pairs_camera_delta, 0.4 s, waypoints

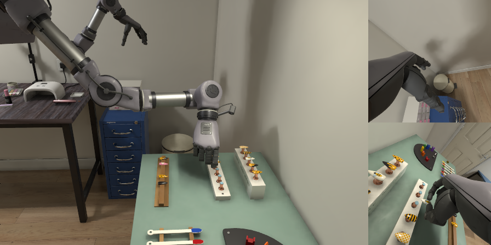R 82 131 846, -2 90 44, -5 44 -90, 1, tips 15 34 108, 22 57 110, 5 44 69, -11 41 62, -27 39 56. L -253 -405 1375, -2 91 42, -87 19 -46, 96, tips 15 12 123, 26 -105 124, 5 -106 125, -16 -106 122, -40 -102 103. Base. Camera 1331, 2 -91 -42

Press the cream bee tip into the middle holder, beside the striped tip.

R: position x=+4 y=+0 z=+3 rotation rx=+0.0 ry=+0.3 rz=-0.1 grip=-1 thumb thumb_x=+0 thumb_y=+2 thumb_z=-1 index index_x=+0 index_y=-1 index_z=-2 middle middle_x=+0 middle_y=+0 middle_z=+1 ring ring_x=+0 ring_y=+0 ring_z=+0 little little_x=+0 little_y=+0 little_z=+0 | L: position x=-1 y=+0 z=+0 rotation rx=-0.1 ry=+0.0 rz=+0.1 | base forward=+0 left=+0 turn_left=+0.0
